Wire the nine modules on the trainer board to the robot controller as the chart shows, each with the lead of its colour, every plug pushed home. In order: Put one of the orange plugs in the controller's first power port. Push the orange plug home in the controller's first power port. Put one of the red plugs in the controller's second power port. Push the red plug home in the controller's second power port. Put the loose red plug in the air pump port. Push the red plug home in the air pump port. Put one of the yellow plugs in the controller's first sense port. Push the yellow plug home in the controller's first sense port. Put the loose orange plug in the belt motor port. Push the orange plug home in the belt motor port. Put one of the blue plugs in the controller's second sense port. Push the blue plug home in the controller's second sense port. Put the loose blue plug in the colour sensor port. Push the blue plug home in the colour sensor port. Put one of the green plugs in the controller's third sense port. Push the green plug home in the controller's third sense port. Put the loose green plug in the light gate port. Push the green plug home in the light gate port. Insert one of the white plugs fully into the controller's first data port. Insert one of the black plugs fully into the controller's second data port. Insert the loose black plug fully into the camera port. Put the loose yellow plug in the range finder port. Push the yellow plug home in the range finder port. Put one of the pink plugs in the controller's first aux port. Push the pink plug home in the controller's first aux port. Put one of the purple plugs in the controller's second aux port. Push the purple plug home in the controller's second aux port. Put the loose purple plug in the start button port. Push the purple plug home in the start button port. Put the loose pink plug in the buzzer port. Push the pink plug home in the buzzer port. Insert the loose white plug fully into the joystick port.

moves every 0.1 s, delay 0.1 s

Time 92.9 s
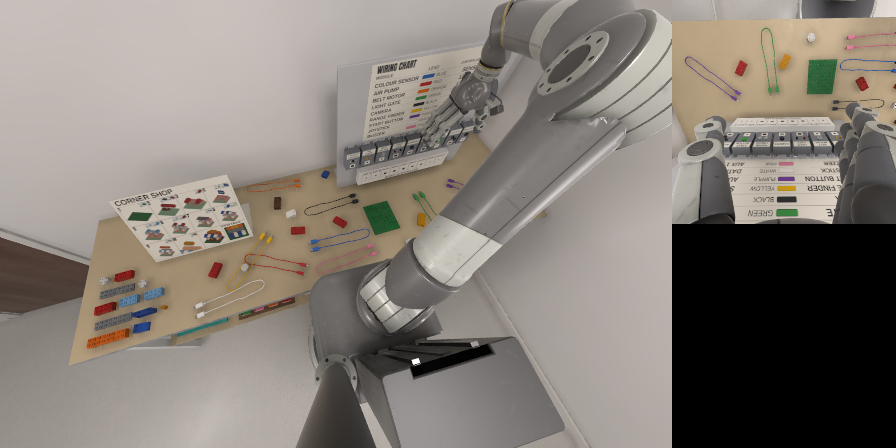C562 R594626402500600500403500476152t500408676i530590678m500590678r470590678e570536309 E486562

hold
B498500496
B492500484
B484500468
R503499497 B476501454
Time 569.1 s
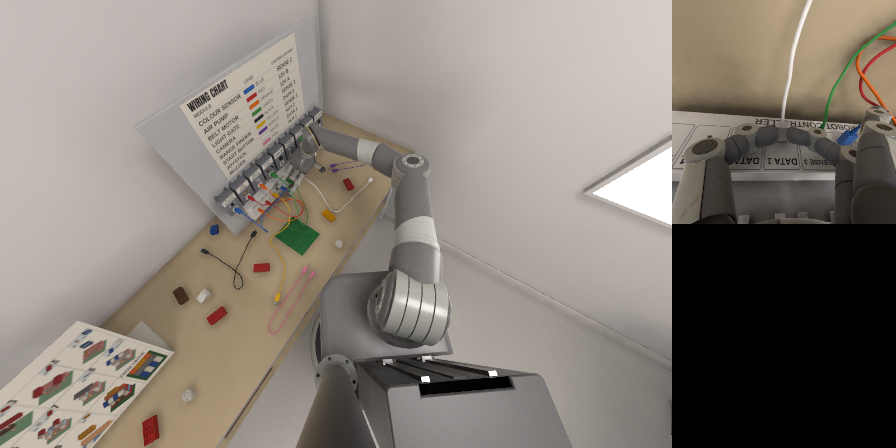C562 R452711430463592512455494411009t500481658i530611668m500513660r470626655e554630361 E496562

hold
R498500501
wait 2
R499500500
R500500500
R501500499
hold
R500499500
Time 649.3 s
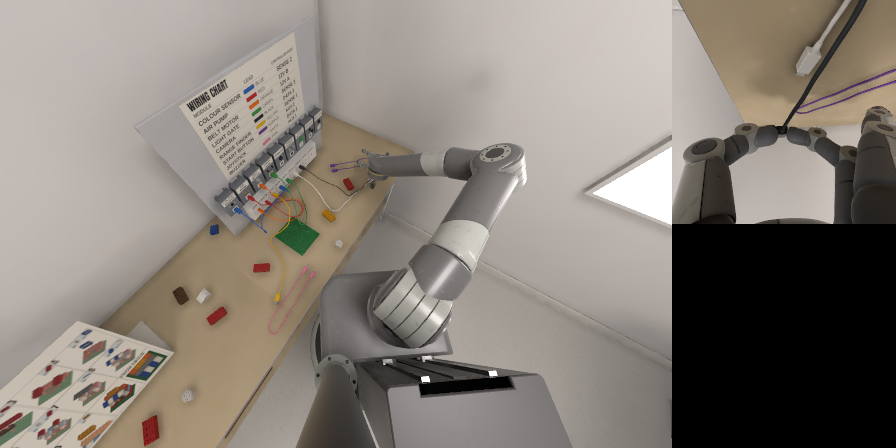C562 R555710443522571567411487543009t500480658i530612667m500513661r470614666e596604342 E496562

R486457473500492500500e512464479
R485454472500491500500e510460476
R483455472500490499500e507460475
R478459472500488499500
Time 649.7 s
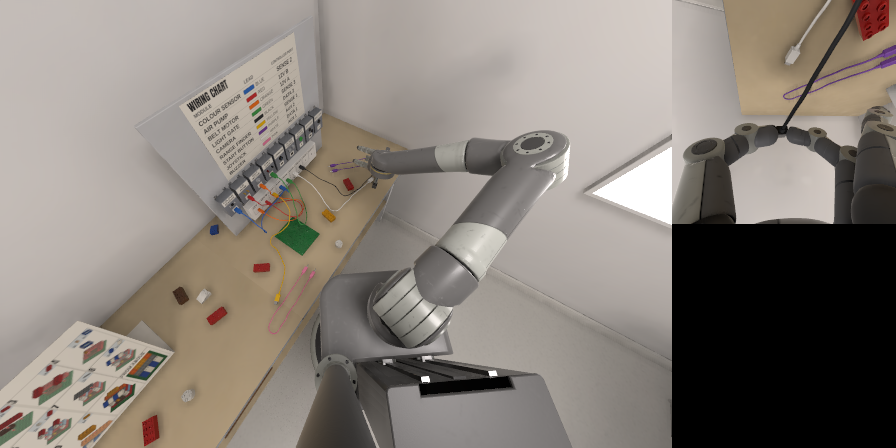C562 R549691431513571569406487531009t500480658i530612667m500513661r470614666e601587333 E496562

R472464472499484500500
R464470471499479500500
R457475470500475500500
R451479470501472500500
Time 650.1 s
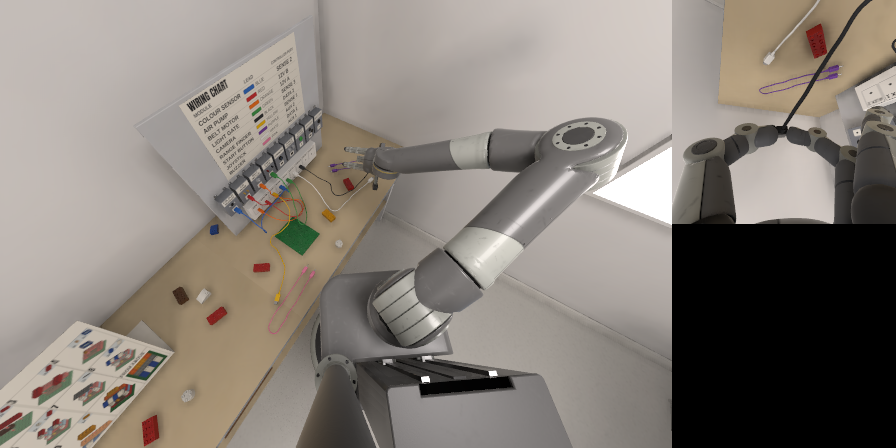C562 R535676418495571570401488505009t500480658i530612667m500513661r470615666e603572322 E496562

R448481471501470500500
R447483473500470500500
R447487476500470500500
R445494485500472500500
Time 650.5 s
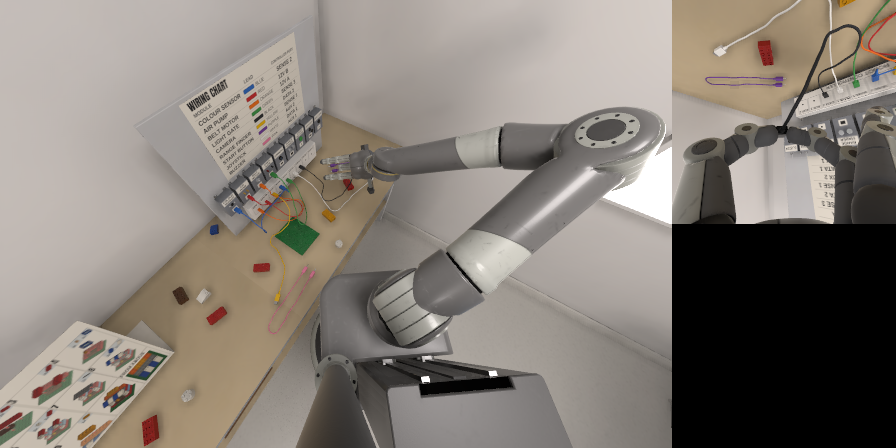C562 R512668405466570563408489462009t500480658i530612667m500513661r470615666e601564316 E496562

R444501494500473501500
R444508504500475501500
R445513510500477501500
R447516512500479501500
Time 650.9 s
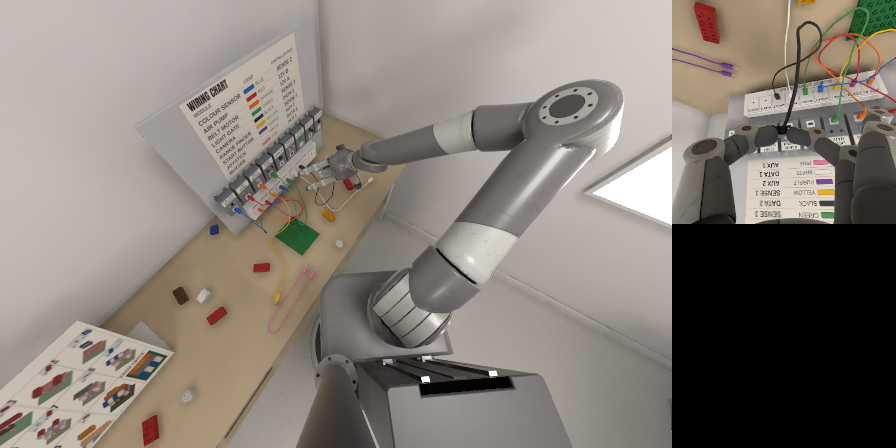C562 R487670403445570545429489430009t500480658i530612667m500513661r470615666e589559324 E496562

R451516512501481500500
R455515512501483500500
R458516513500486500500
R463517513500490500500
